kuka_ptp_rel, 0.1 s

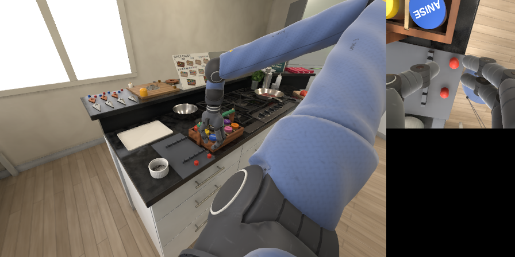R joints 29 128 -40 133 -63 20 -54, 339 -655 86, 0 0 -100, -98 18 0, 33, tips 0 -29 176, 15 27 178, -15 27 178. Torso joints 625. Base. Head -59 31. Camera 98 -85 544, 44 -73 -52, -86 -52 0

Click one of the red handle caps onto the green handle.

PTP_REL {A1 -0.21, A2 -0.76, A3 -0.68, A4 0.36, A5 0.39, A6 -1.28, A7 0.42}
GRIP(33.3)
